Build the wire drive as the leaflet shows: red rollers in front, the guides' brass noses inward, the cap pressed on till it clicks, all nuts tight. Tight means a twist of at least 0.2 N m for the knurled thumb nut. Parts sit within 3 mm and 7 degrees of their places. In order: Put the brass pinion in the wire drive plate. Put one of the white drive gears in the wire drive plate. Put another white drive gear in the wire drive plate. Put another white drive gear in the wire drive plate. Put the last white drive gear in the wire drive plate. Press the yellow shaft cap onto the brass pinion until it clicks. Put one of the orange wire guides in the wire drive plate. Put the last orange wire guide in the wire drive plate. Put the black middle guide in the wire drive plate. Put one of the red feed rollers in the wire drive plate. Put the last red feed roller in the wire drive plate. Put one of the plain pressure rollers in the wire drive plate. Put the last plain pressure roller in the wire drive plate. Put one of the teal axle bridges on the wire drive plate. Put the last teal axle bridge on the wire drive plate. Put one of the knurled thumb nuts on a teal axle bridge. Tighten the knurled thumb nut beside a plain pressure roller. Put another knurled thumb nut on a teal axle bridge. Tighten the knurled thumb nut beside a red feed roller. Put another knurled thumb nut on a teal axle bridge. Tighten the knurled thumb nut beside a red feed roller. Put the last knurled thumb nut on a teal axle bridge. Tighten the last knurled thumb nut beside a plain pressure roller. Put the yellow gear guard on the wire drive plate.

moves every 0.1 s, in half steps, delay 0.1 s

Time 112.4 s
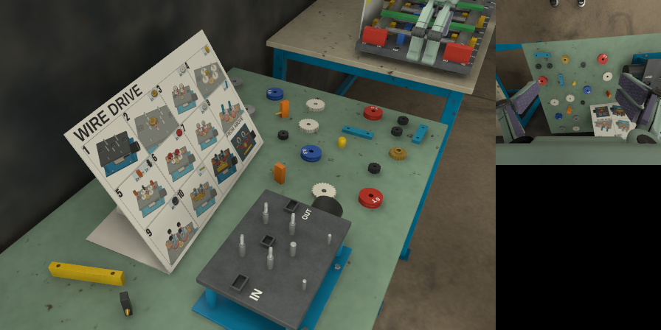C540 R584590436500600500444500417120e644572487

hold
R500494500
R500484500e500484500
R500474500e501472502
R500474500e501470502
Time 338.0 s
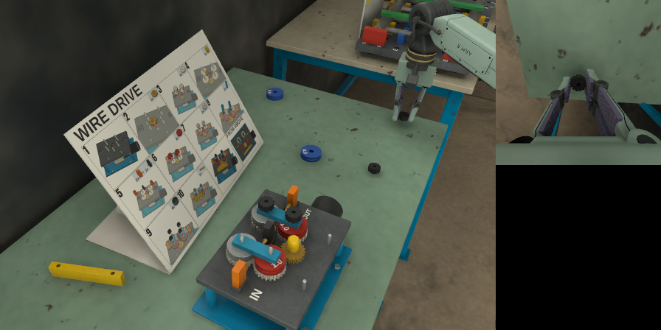C540 R599653482500600501408500540023e630603396

R435466407498454500500
R431468400498452500500
R426470396498450500500
R427470398496450501500
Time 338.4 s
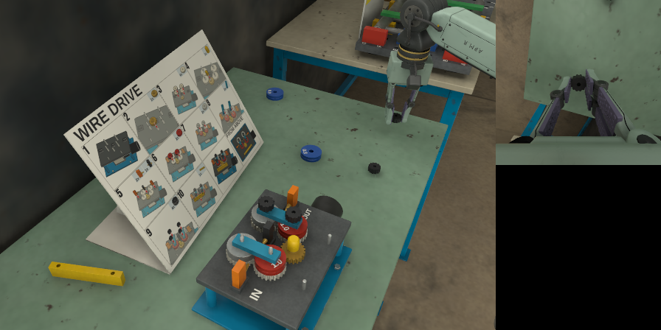C540 R585646462500600502400500507023e640600390

R427470398496450501500e513466483
R427470398498450500500e505460487
R426472396498450500500
R427472398496450501500
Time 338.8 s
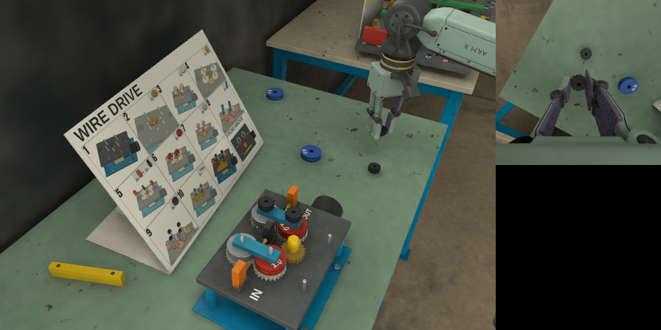C540 R572640443501600502403501475023e641594387

R427472400496450501500
R429470400498452500500
R427470398498450500500
R427470398498450500500
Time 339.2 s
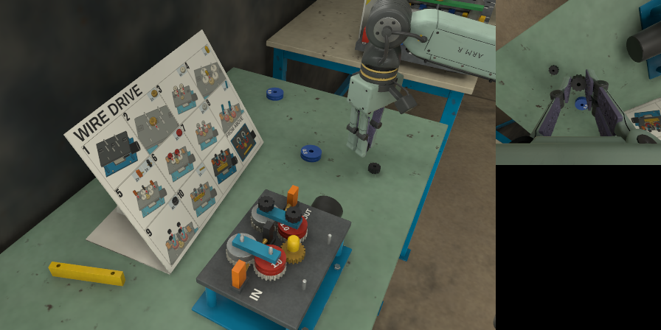C540 R555633419500600501421501439023e637591389

R424470397498450500500
R427470398498452500500e444478525
R425470399498450500500e434474525
R425472399498450500500e424476527
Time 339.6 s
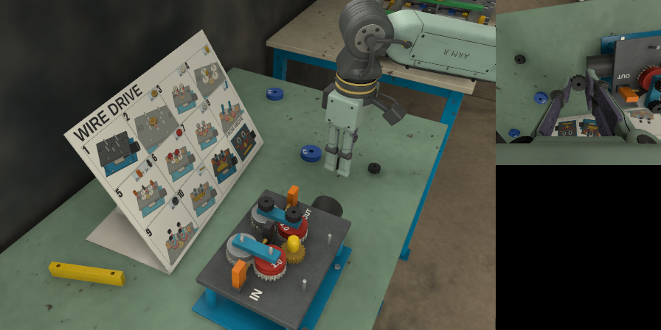C540 R540627398501600501448501415023e625586394

R424472397498450500500e415474525
R426470396498450500500
R427470398498452500500e396488523
R427472398498450500500e386494521
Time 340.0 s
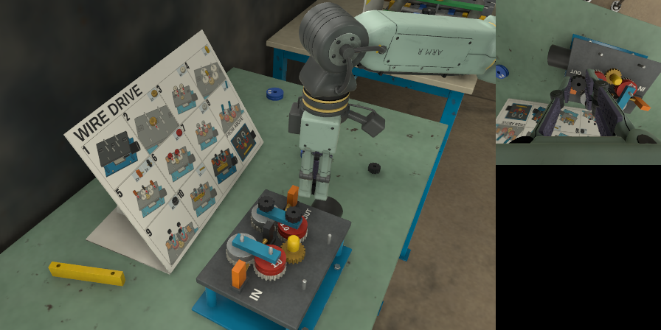C540 R524621376501600501483501402023e605581399

R432488405498448500500e391498514
R440506416498448500500e404502507
R460530445498456502500e436518507
R481542477498468502500
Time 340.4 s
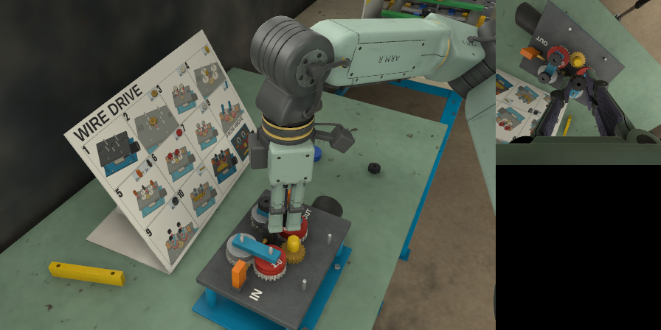C540 R510620357501600501520501402023e585581401

R495530495498484500500
hold
hold
hold
